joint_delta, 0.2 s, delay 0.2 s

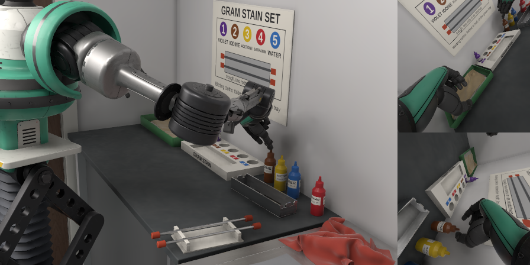R joints 23 72 -31 104 86 -38 -67, 522 -327 967, 54 -18 -82, 33 95 0, 19, tips 15 23 124, 15 71 126, 6 43 74, -10 41 66, -21 39 59. L joints 23 39 -8 105 68 -71 -27, 517 212 1016, 16 -18 -97, -67 70 -24, 34, tips 15 -23 124, 21 -72 125, 4 -72 125, -13 -72 122, -27 -74 109. Torso joints 334. Base. Camera -574 -1107 1422, 70 65 -31, 69 -73 1

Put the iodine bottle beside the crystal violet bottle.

R511453488443501496451499t500499500i500499500m500500500r500500500l500500499 L500500500500500500500501t500500500i500500500m500500500r500500500l500500500 B500500500
